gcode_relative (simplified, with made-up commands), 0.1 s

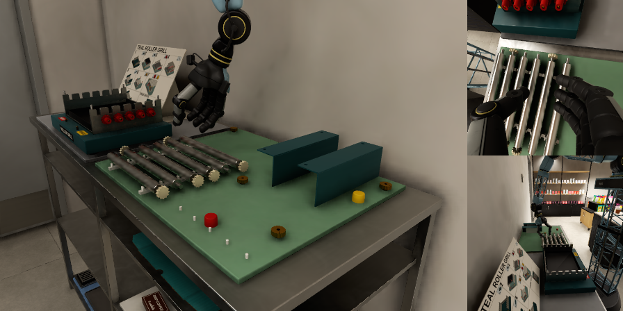R 561 -255 120, -15 44 -89, 95 -18 -25, 47, tips 0 -43 176, 30 28 178, 0 28 178, -30 29 178. Base. Camera -227 -853 384, 81 47 -36, 50 -86 0

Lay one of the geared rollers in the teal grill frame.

G91 G1 X5.7 Y-9.9 Z-2.7 A-3.0 B2.4 C-0.3 S34.6
M100 (thumb) 0.0 3.4 0.0
